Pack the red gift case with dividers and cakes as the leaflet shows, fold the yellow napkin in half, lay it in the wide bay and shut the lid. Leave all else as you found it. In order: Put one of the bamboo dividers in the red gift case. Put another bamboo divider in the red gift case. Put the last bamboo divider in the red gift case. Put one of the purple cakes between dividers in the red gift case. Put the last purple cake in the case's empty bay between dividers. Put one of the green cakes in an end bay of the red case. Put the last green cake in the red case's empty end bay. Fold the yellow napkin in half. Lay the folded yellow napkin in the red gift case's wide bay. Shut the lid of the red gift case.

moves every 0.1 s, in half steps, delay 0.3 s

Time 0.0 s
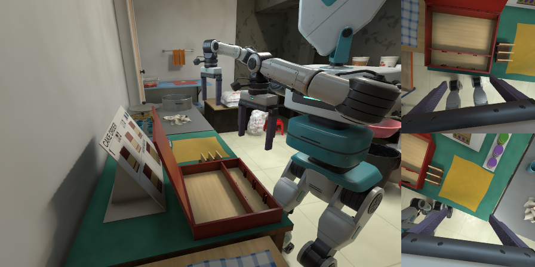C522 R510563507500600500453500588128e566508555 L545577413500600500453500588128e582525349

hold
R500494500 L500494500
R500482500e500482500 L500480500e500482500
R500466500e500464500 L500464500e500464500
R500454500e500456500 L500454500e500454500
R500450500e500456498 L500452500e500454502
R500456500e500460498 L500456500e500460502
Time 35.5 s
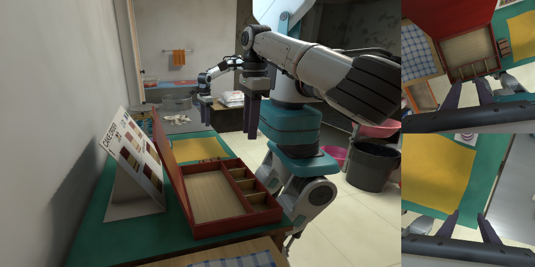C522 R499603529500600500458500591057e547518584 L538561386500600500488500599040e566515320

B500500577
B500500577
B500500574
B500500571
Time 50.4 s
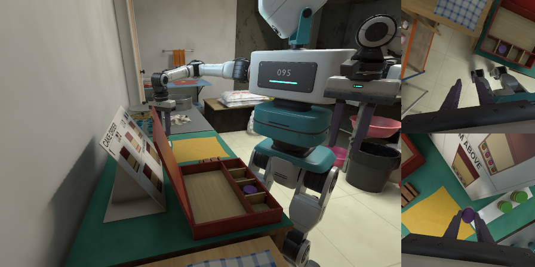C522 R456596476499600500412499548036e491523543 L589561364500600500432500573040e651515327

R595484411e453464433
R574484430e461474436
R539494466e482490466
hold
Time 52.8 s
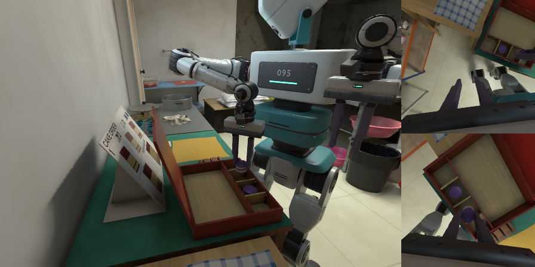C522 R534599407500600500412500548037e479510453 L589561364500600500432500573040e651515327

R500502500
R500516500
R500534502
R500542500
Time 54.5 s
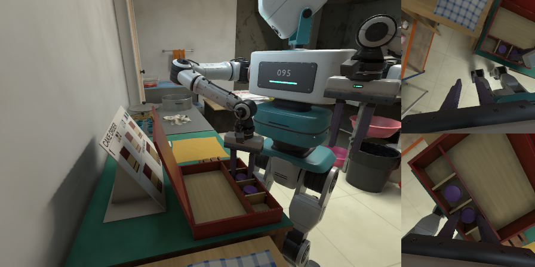C522 R534613406500600500412500548051e480518451 L589561364500600500432500573040e651515327

R459442537500500500506e474462566
R434466559
R418490575
R408504581
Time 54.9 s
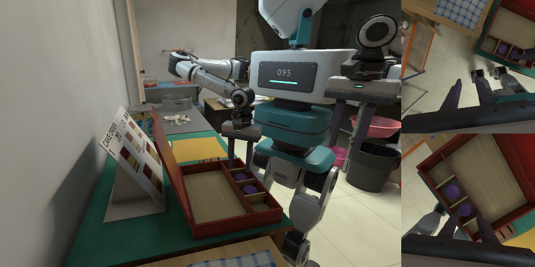C522 R529600411500600500412500548051e476509460 L589561364500600500432500573040e651515327

R406508581e484508635
R406504581e498510638
R407502579e511514634
R405500578e524514628
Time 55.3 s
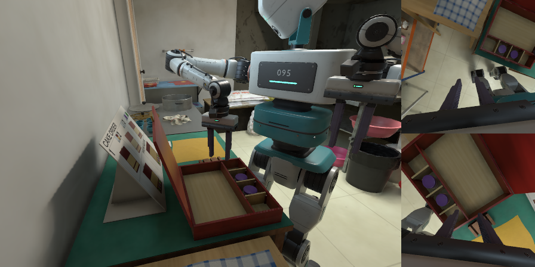C522 R510599428501600499412501548057e470510489 L589561364500600500432500573040e651515327

R403498578
R403496578
R403494578
R402494580
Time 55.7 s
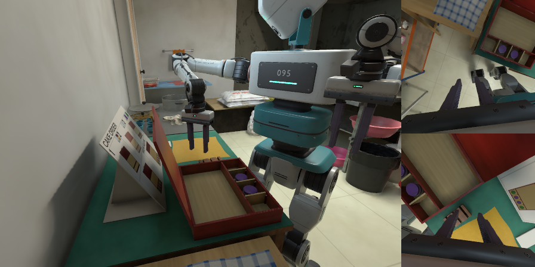C522 R489599446501600499412501548057e475515519 L589561364500600500432500573040e651516327

R402494580
R403494578
R401492578
R399494577
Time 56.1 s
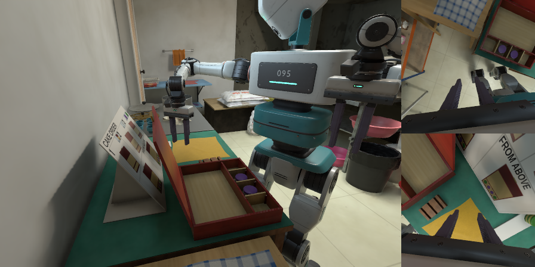C522 R468598464501600499412501548057e485521537 L589561364500600500432500573040e651516327

R397496573
R393500564
R389504553
R389510539e467478456
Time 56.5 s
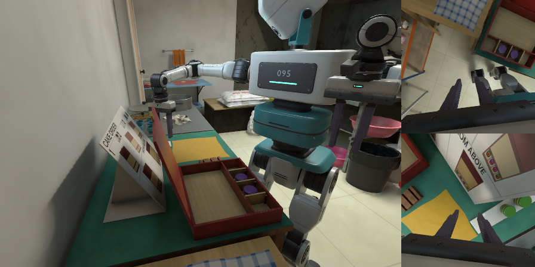C522 R446597481501600499412501548057e490524542 L589561364500600500432500573040e651516327

R396518526e461474444
R418524516
R444528508
R471518501
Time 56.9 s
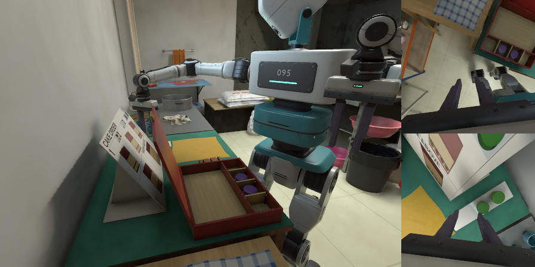C522 R424599491502600500412501548057e483520534 L589561364500600500432500573040e651515327

R490506498
hold
R498498500500500502500
R498502500
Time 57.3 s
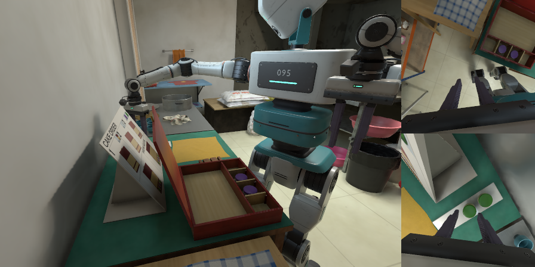C522 R416603492501600500412500548057e480519528 L589561364500600500432500573040e651515327

R498520502
R495540505
R495546503
R498540500
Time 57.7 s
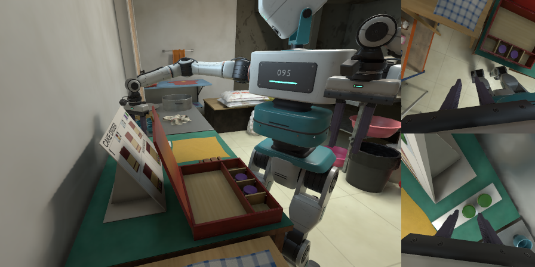C522 R416606492500600500412500548057e480520528 L589561364500600500432500573040e651515327

R500522498
hold
R500500502
R500500502500500500479
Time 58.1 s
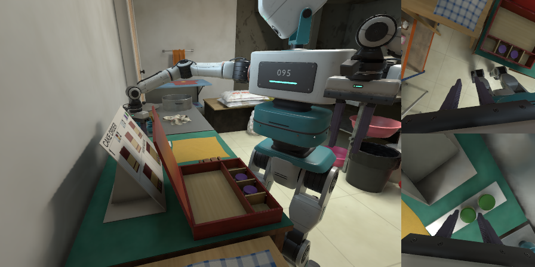C522 R415613493500600500412500548057e478521526 L589561364500600500432500573040e651515327

hold
hold
hold
hold
hold
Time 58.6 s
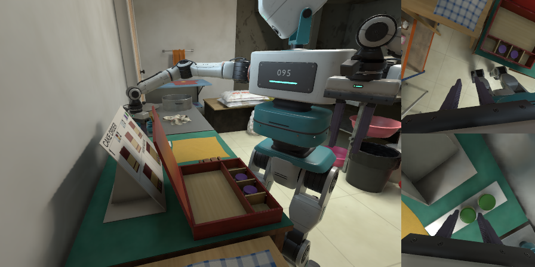C522 R415613493500600500412500548057e479521526 L589561364500600500432500573040e651515327

hold
hold
R500500500500500500495
hold
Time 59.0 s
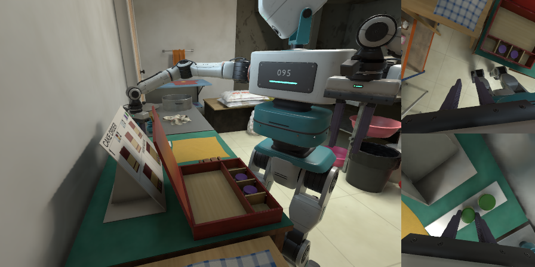C522 R415613493500600500412500548039e478521526 L589561364500600500432500573040e651515327

hold
R500470500500500500508
R504436499
R527420495
R552422491
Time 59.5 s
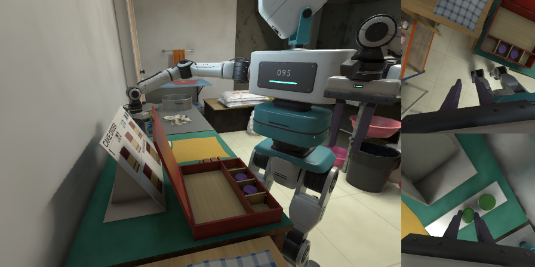C522 R415611493500600500412500548036e479521527 L589561364500600500432500573040e651515327

R586442487
R611462481
R621476471
R623480461
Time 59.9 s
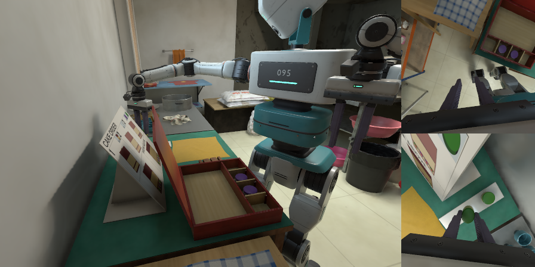C522 R427595491499600500412499548037e486521538 L589561364500600500432500573040e651515327

R619482450
R615482439
R610484428
R606484421
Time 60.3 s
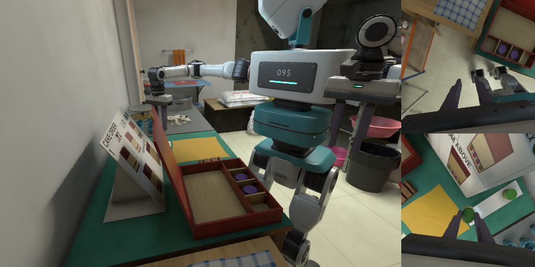C522 R453589482498600500412498548037e494525546 L589561364500600500432500573040e651515327

R602484419
R600486416e452460437
R601488414e447444419
R599490412
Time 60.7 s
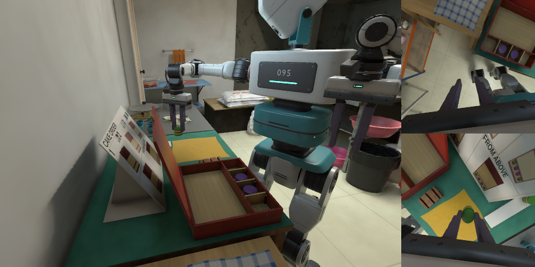C522 R475585466498600500412498548037e488521540 L589561364500600500432500573040e651515327

R601500414
R604512419
R607524426e470464363
R606536430e484472351
